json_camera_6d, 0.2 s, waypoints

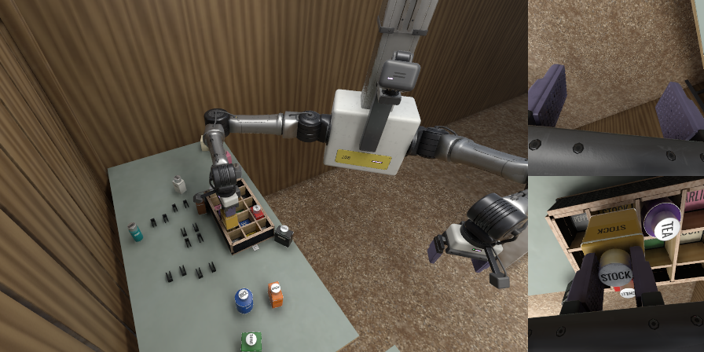R -132 123 1021, 0 71 70, -46 -62 63, 30. L 478 208 687, 0 72 70, -97 -16 16, 94. Camera 961, 0 -72 -70
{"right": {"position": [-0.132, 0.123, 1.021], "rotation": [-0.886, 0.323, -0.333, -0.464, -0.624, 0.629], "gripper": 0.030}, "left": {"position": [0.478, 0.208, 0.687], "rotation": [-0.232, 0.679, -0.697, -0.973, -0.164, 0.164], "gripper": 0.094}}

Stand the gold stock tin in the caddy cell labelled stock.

{"right": {"position": [-0.133, 0.123, 1.021], "rotation": [-0.882, 0.330, -0.336, -0.471, -0.618, 0.629], "gripper": 0.000}, "left": {"position": [0.477, 0.208, 0.687], "rotation": [-0.233, 0.678, -0.697, -0.972, -0.164, 0.165], "gripper": 0.094}}
